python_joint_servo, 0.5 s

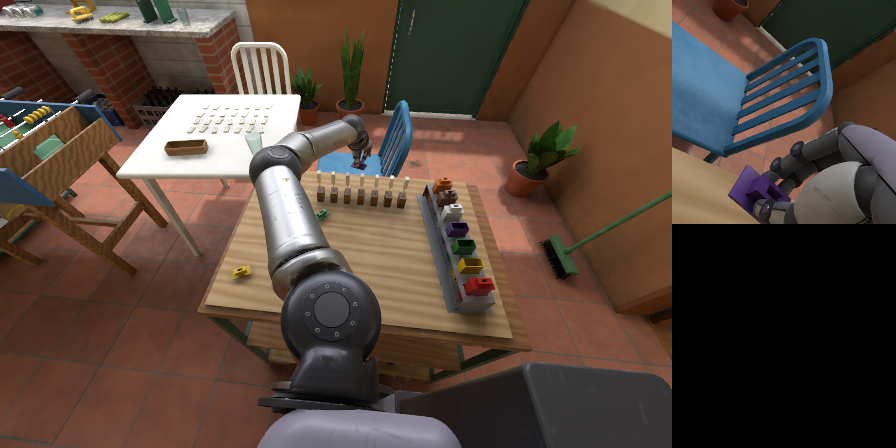R joints 92 58 -77 64 89 -40 -11, 38 -764 883, 0 0 -100, -42 -91 0, 9, tips 12 28 104, 20 49 106, 5 50 105, -8 34 50. Torso joints 754. Base. Head -85 52. Camera 56 -78 1419, 5 -61 -79, -100 -9 0
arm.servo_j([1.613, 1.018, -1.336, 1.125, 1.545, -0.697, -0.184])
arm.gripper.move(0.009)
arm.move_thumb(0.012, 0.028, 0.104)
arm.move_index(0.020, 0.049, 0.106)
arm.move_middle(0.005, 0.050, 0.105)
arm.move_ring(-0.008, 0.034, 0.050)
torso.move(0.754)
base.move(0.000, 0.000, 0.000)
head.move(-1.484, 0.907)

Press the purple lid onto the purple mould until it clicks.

arm.servo_j([1.901, 0.996, -1.685, 1.578, 1.910, -0.969, -0.946])
arm.gripper.move(0.000)
arm.move_thumb(0.015, 0.045, 0.098)
arm.move_index(0.018, 0.038, 0.102)
arm.move_middle(0.004, 0.044, 0.102)
arm.move_ring(-0.008, 0.035, 0.048)
torso.move(0.752)
